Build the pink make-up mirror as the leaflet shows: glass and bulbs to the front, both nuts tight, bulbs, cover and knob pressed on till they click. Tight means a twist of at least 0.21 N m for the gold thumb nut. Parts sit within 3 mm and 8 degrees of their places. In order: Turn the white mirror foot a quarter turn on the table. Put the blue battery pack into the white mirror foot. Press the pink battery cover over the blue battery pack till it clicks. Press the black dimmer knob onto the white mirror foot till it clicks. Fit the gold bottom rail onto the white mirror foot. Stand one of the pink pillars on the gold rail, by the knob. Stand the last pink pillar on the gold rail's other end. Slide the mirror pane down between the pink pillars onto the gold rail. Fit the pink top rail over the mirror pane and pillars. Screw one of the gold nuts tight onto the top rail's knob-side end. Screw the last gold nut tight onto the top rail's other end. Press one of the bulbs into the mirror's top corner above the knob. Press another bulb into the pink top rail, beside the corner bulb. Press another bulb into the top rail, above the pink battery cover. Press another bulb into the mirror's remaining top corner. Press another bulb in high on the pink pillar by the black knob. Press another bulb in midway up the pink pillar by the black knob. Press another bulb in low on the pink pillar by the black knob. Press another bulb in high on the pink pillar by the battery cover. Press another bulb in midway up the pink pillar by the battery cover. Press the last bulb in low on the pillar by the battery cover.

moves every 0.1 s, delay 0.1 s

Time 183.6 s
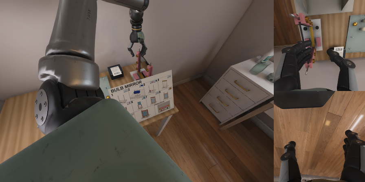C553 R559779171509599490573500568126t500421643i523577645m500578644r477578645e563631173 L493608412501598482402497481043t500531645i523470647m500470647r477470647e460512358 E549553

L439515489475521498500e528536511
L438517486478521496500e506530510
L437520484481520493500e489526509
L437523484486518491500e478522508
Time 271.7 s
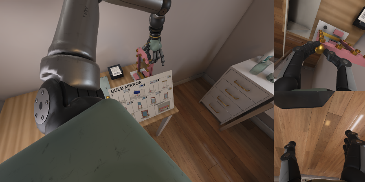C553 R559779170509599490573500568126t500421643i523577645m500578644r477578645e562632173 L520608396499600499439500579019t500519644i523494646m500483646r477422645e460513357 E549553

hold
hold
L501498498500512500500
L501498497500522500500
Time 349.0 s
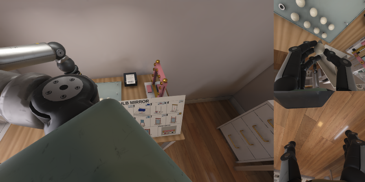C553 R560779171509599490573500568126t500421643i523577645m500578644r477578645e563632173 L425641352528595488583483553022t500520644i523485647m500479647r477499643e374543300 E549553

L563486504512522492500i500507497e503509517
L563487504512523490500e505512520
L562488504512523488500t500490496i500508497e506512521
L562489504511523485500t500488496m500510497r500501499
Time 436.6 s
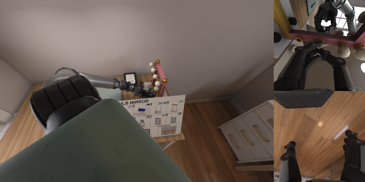C553 R559779170509599490573500568126t500421643i523577645m500578644r477578645e563631173 L526655358594510468510401500000t500507644i523498645m500492647r477498645e411591341 E549553

hold
hold
L499499499
L498499499
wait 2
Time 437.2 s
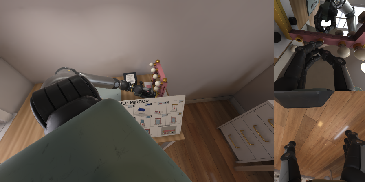C553 R559779170509599490573500568126t500421643i523577645m500578644r477578645e563631173 L525655358594510468511401500000t500507644i523498645m500492647r477498645e411591341 E549553

hold
L490499498499500500500t500501500i500497501m500501499r500497501
L480499496496500500500t500510501i500487502m500492500r500487502
L476500496485500498500t500520501i500479501m500489499r500479501
L476500496474500496500t500522501i500483500m500482500r500483500
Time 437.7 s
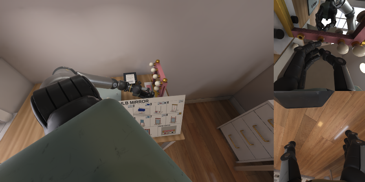C553 R559779170509599490573500568126t500421643i523577645m500578644r477578645e563631173 L521655357594509468511401503001t500509644i523494646m500491647r477494646e409589340 E549553

L479501496472500496500t500516500i500484500m500485500r500484500
L484501497477500497500r500490500
L492500498487500498500m500495500
hold
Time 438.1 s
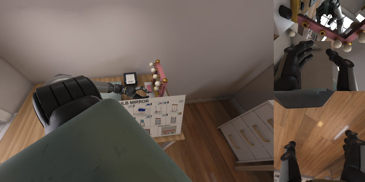C553 R559779170509599490573500568126t500421643i523577645m500578644r477578645e563631173 L512655357594493468507408539038t500529645i523474647m500473647r477474647e408596334 E549553

L500499498
hold
hold
hold
L499499499494500503500
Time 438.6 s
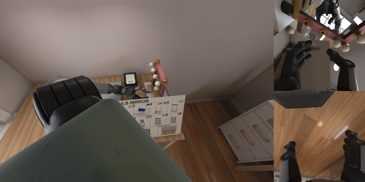C553 R559779170509599490573500568126t500421643i523577645m500578644r477578645e563631173 L512655357594492468506410543041t500530645i523472647m500471647r477471647e408597333 E549553

L499499498486500507500
L499499498478499511500
L499500498472499513500
L499500497468499515500
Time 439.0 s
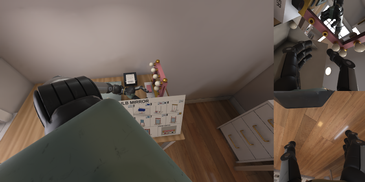C553 R559779170509599490573500568126t500421643i523577645m500578644r477578645e563631173 L511655356595496470517425564041t500530645i523472647m500471647r477471647e406596332 E549553

L500500497466498516500
L499500498466497516500
L499501498467497516500e493500492
L499501498466496516500
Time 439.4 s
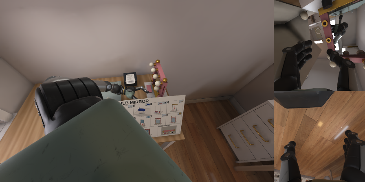C553 R559779170509599490573500568126t500421643i523577645m500578644r477578645e563631173 L511656356596506473528471591041t500530645i523472647m500471647r477471647e402594330 E549553

L499501498466495516500
L499500498467495516500
L499501498467494516500
L499501498467492516500
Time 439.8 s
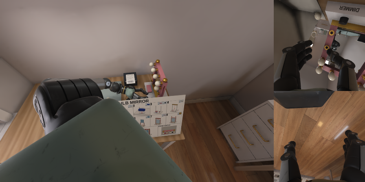C553 R559779170509599490573500568126t500421643i523577645m500578644r477578645e563631173 L511657356595517474522526594041t500530645i523472647m500471647r477471647e400594327 E549553

L499501497467492517500
L499501498467491517500
L499502498468490517500
L499502497469489517500
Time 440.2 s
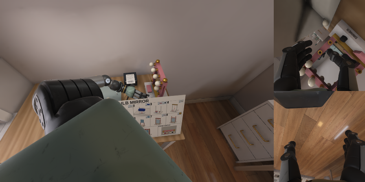C553 R559779170509599490573500568126t500421643i523577645m500578644r477578645e563631173 L510658355592530474497571571041t500530645i523472647m500471647r477471647e398594325 E549553

L500502497469488517500
L500502497469486518500
L500502498471485518500
L499503498472484518500
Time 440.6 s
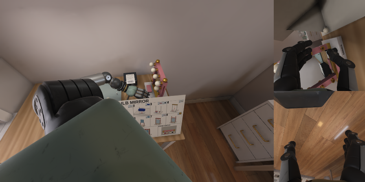C553 R559779170509599490573500568126t500421643i523577645m500578644r477578645e563631173 L510660354586545475460589523041t500530645i523472647m500471647r477471647e398596323 E549553

L499503497472482518500
L500502497473481518500
L500503496474480518500
L501503496476478518500
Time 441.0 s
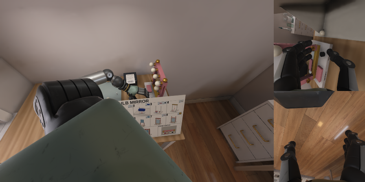C553 R559779170509599490573500568126t500421643i523577645m500578644r477578645e563631173 L510662354579557477438576481041t500530645i523472647m500471647r477471647e399598323 E549553

L501504496477476518500
L501503495478474517500
L501504494479472517500
L502504494482471516500
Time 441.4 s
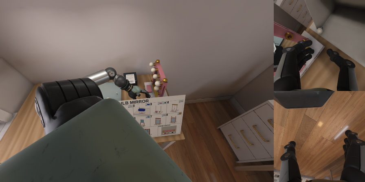C553 R559779170509599490573500568126t500421643i523577645m500578644r477578645e563631173 L510665352567573484440539431041t500530645i523472647m500471647r477471647e402601322 E549553

L502504493484470515500
L503504493487470513500
L503504493490472510500
L503503493493478507500
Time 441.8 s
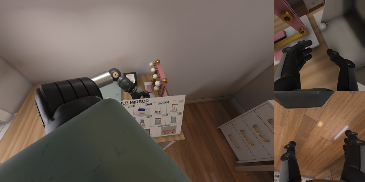C553 R559779170509599490573500568126t500421643i523577645m500578644r477578645e563631173 L511667350557582494467516407041t500530645i523472647m500471647r477471647e404604322 E549553

L502501495495485505500
L501500497498492503500
hold
hold
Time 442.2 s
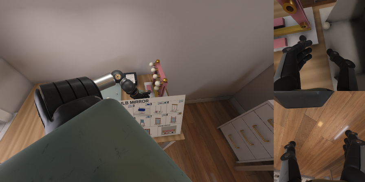C553 R559779170509599490573500568126t500421643i523577645m500578644r477578645e563631173 L511668349551586500485509402041t500530645i523472647m500471647r477471647e406607321 E549553

hold
Le496490507
Le491476518
Le490468524
Le492466525
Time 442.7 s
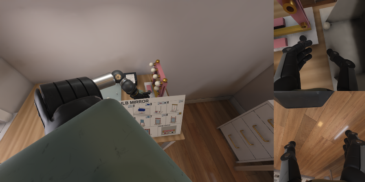C553 R559779171509599490573500568126t500421643i523577645m500578644r477578645e563632174 L511668349551586500485509402041t500530645i523472647m500471647r477471647e405603325 E549553

L500499499e495466525
Le498467524
L500498499e501468523
Le503470520
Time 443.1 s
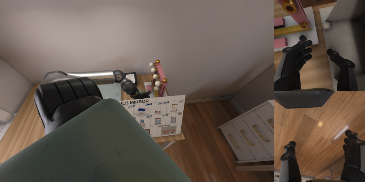C553 R559779170509599490573500568126t500421643i523577645m500578644r477578645e563631173 L511668349551586499485509402041t500530645i523472647m500471647r477471647e403588336 E549553

Le505473518
L500499499500501499500e506476516
Le506479514
Le505482511
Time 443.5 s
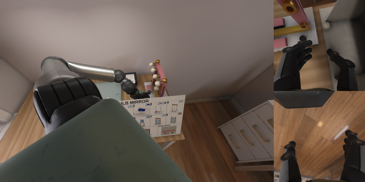C553 R559779170509599490573500568126t500421643i523577645m500578644r477578645e563631173 L511668349552586499484508402041t500530645i523472647m500471647r477471647e405576344 E549553

Le506486509
Le506488508
hold
hold
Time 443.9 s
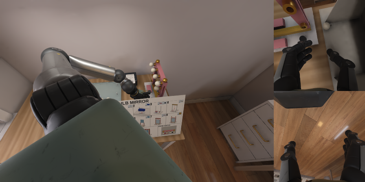C553 R559779170509599490573500568126t500421643i523577645m500578644r477578645e563631173 L511668349552586499484508402041t500530645i523472647m500471647r477471647e408569348 E549553

L499499499
hold
hold
Lr500509500
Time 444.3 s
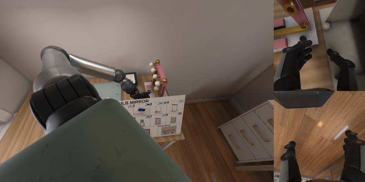C553 R559779170509599490573500568126t500421643i523577645m500578644r477578645e563631173 L511668349552586499484508402041t500530645i523472647m500471647r477471647e408569348 E549553

Lr500514498
Lr500517495
Lr500516494
Lr500516493
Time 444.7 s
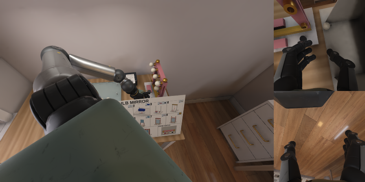C553 R559779170509599490573500568126t500421643i523577645m500578644r477578645e563631173 L511668349552586499484508402041t500530645i523472647m500471647r477489643e408569348 E549553

Lr500515493
Lr500514492
Lr500514491
Lr500513490
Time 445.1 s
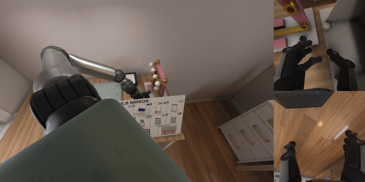C553 R559779170509599490573500568126t500421643i523577645m500578644r477578645e563631173 L511668349552586499484508402041t500530645i523472647m500471647r477507633e408569348 E549553

Lr500512490
Lr500511489
Lr500507491
L501500498r500504496
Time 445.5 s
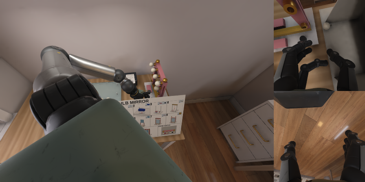C553 R559779170509599490573500568126t500421643i523577645m500578644r477578645e563631173 L511668349552586499484508402041t500530645i523472647m500471647r477519622e408569348 E549553

L507504493499500500500r500502497
L513508489498500501500r500501497
L517512490498500501500
L517514493r500500498
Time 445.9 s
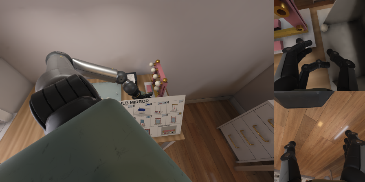C553 R559779170509599490573500568126t500421643i523577645m500578644r477578645e563631173 L515670346551586497484506401041t500530645i523472647m500471647r477522617e409574347 E549553

L517513494r500500498
L516512495500500500500r500500498
L514509495r500500498
L512508495r500500497
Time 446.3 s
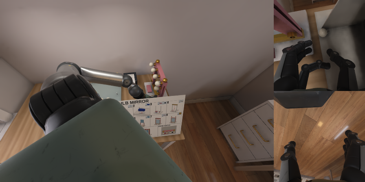C553 R559779170509599490573500568126t500421643i523577645m500578644r477578645e563631173 L522677344551586496484505401041t500530645i523472647m500471647r477522615e414587345 E549553

L511506495
L510504494r500501497
L510503495r500501497
L509503497
